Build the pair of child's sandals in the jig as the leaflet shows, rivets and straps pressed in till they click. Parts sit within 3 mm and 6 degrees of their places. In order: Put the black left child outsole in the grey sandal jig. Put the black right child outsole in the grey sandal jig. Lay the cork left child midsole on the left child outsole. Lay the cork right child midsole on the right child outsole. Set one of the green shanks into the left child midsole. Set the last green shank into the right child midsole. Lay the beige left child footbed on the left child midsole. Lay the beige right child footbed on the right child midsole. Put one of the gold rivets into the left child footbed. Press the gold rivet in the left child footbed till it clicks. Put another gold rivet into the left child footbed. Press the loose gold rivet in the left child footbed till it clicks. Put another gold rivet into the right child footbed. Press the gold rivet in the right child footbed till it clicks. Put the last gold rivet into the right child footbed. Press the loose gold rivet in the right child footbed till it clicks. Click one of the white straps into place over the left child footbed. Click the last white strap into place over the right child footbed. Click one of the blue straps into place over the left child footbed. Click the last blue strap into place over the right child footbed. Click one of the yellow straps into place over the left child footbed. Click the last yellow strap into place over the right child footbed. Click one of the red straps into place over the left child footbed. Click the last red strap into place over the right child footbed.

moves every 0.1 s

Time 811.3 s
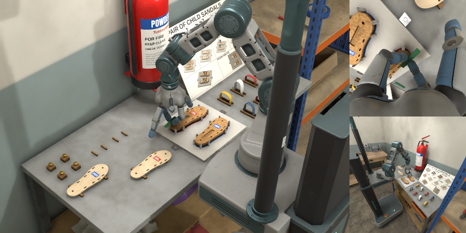C539 R500795609505600507426499568008t500486657i605500652m500513657r397500653e542680584

R537500533505501494500
R524506527504500496500
R513509516503500498500
R505507507
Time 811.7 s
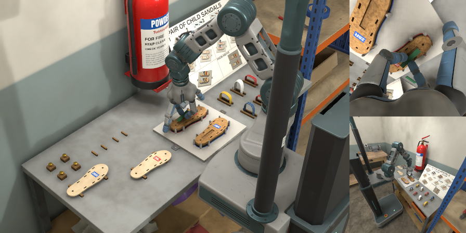C539 R510797619509599511427499568008t500486657i602500653m500513657r397500653e546680587

R501502502500500499500
R500500500
hold
R500501499
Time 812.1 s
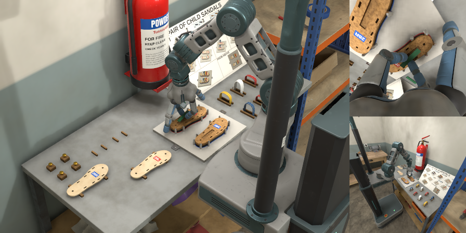C539 R510798619510599511427500568008t500486657i602500653m500513657r397500653e545680587

R500503500501502500500
R499506500501503500500
R499506500
R500505500500501500500t500503499m500494497
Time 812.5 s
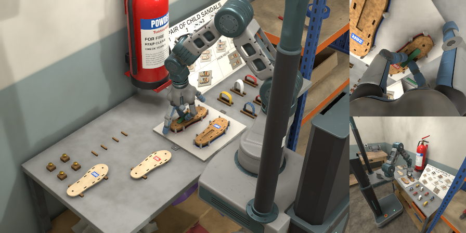C539 R510800619511599512429499570008t500486657i602500653m500513657r397500653e544681587

Rt500501499m500498499
Rt500499500m500501500
Rt500497500m500504500
R500501500t500495500m500506500
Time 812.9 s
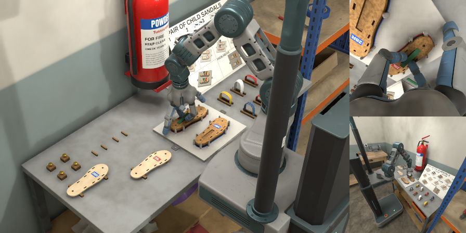C539 R510800619511599512429499570010t500485657i602500653m500514657r397500653e544682588

Rt500493500i511500494m500508500r490500494
R500501500t500493501i514500491m500508501r486500491
Rt500494501i514500490m500507501r486500490
Ri509500493r487500490
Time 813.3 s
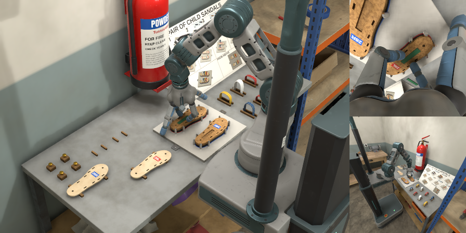C539 R510800619511599512429499570024t500478657i616500645m500521657r384500645e543682588

Rt500499500i509500492m500499499r491500492
Rt500504498i505500496m500492497r498500499
Rt500505498i499500501r506500505
Rt500504499i494500505m500493498r507500505
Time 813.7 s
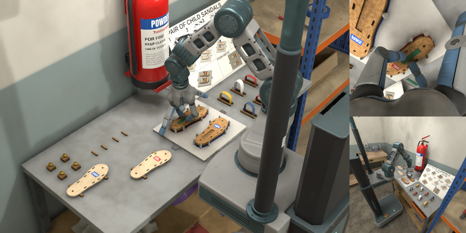C539 R510801619511599512429499570017t500481655i621500641m500517655r380500642e543682588

R500499500i493500506r507500505
R500492500t500497502i505500495m500506503r493500494
R502485500500501501500t500497502i506500495r492500494
R506486500498506502500r492500494
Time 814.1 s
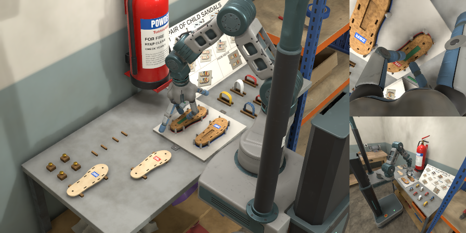C539 R511797619510599511430499571020t500480657i621500641m500519657r378500640e545680587

R509490501496512504500i504500497r496500497
R509494501495513505500
R508497501496511504500
R505499501498506502500
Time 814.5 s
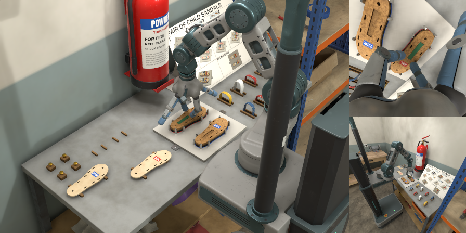C539 R514795619505600504443500582022t500480657i624500638m500520657r376500638e552678588

R501500500499502501500
hold
R500500500
hold
Rt500489504i496500504m500511504r504500504
Rt500470507i489500509m500529506r511500509
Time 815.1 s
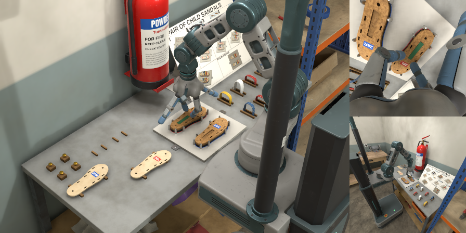C539 R514795619505600504444500583026t500478658i623500639m500522658r377500639e553678588

Rt500448505i478500515m500548506r522500515
Rt500444498i474500516m500552500r526500516
Rt500459494i480500511m500545495r520500511
Rt500476494i488500506m500530494r512500506
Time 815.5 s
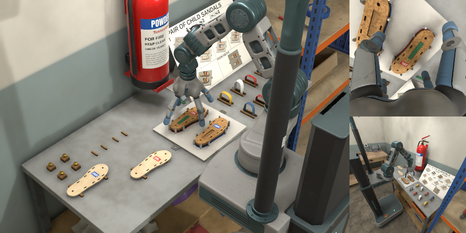C539 R514795619505600504444500583140t500417661i599500655m500576663r401500655e553678588

Rm500518495
hold
Rt500504499i494500500m500499498r506500500
R500499501502502501500
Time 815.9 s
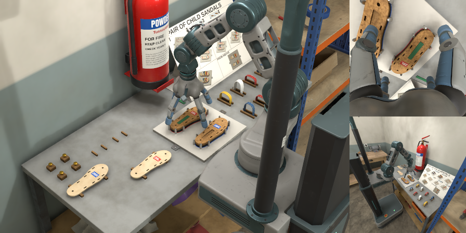C539 R514795619505600504444500583161t500408658i593500658m500592658r407500658e553678588

R500498501504504502500
R500498501505505503500t500504500i496500500m500496500r504500500
R500498502506504503500t500505500i495500500m500495500r505500500
R500498502505504503500t500505500i495500500m500495500r505500500
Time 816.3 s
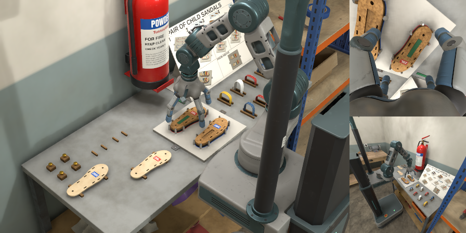C539 R514794620502599511449492586153t500414658i586500658m500586658r414500658e554677586

R500498502505505503500t500505500i496500500m500496500r504500500
R500498502505505503500t500505500i496500500m500496500r504500500
R500498501505504503500t500505500i496500500m500495500r504500500
R500498502505504502500t500505500i496500500r504500500
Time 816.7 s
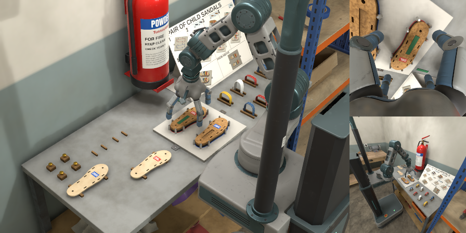C539 R514793621498598518456483588141t500421658i581500658m500581658r419500658e556675583

R500498502505505502500t500505500i496500500m500496500r504500500
R499498502505505503500t500505500i496500500m500496500r504500500
R500498501505505503500t500505500i496500500m500496500r504500500
R500498502505504503500t500505500i496500500m500496500r504500500
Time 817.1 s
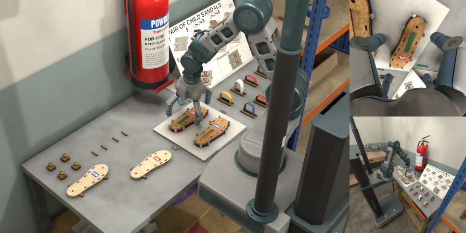C539 R514792622496597525463475589130t500427658i576500658m500576658r424500658e556675581

R500498502505504503500t500505500i496500500m500496500r504500500
R500498502505505502500t500505500i496500500m500496500r504500500
R500498502506505502500t500505500i496500500m500496500r504500500
R499499502506504503500t500505500i496500500m500496500r504500500
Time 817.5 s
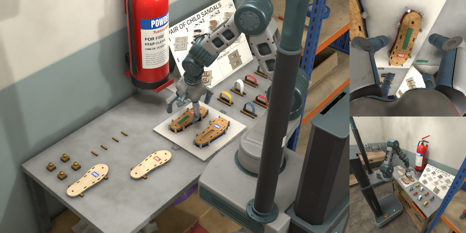C539 R514791623495595532469468590121t500432658i573500658m500572658r427500658e556674579

R500499501505504503500t500505500i496500500m500496500r504500500
R500498502505505503500t500505500i496500500m500495500r504500500
R499498502505505503500t500505500i496500500m500495500r504500500
R499498501505504503500t500505500i496500500m500495500r504500500
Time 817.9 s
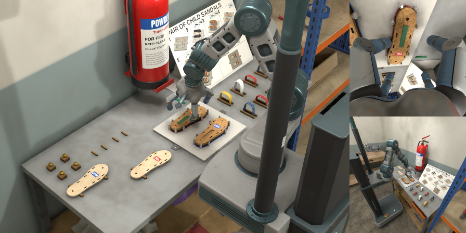C539 R513790624493591541478458588109t500439658i568500658m500567658r432500658e556674577

R500498501505504502500t500505500i496500500m500495500r504500500
R500498502505505502500t500505500i495500500m500495500r504500500
R500499502505505503500t500505500m500495500r504500500e497504495
R500499502505504503500t500505500i495500500m500495500r505500500
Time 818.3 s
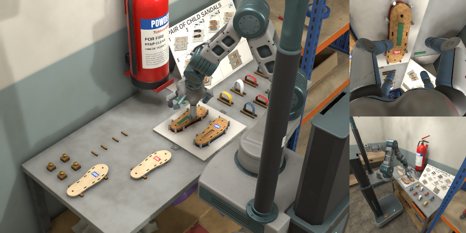C539 R513790625492587548486451586097t500445658i563500658m500561658r437500658e555675575

R500498502505504503500t500505500i495500500m500495500
R499498502505505503500t500505500i495500500m500495500r505500500
R500499502506505503500t500505500i495500500m500495500r505500500
R500499501505505502500t500505500i495500500m500495500r505500500
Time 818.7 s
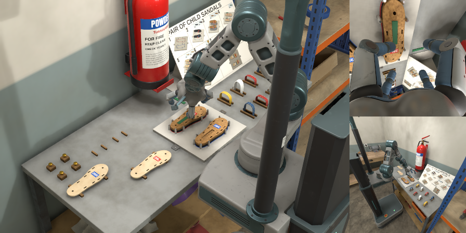C539 R513789626492583555494444583086t500451658i558500658m500556658r442500658e553676573

R500499502505504502500t500505500i495500500m500495500r505500500
R499498502505504503500t500505500i495500500m500495500r505500500
R500498502505505503500t500505500i495500500m500495500r505500500
R500498501505505503500t500505500i495500500m500495500r505500500
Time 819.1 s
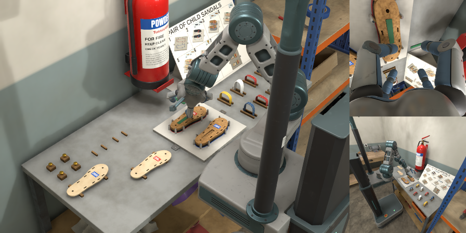C539 R513788627493578562502438579074t500457658i552500658m500551658r447500658e550678571

R499499502506504503500t500505500i495500500m500495500r505500500
R499499502506504502500t500505500i495500500m500495500r505500500
R499498502505505502500t500505500i494500500m500494500r505500500
R499498502505505503500t500505500i494500500m500494500r506500500
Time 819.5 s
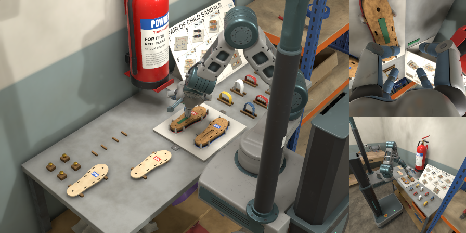C539 R513787628495573568509432573062t500464658i547500658m500545658r453500658e546680569

R500498502505504503500t500505500i494500500m500494500r506500500
R500499501505504503500t500505500i494500500m500494500r506500500
R500499502505505503500t500505500i494500500m500494500r506500500
R499499502505505502500t500505500i494500500m500494500r506500500
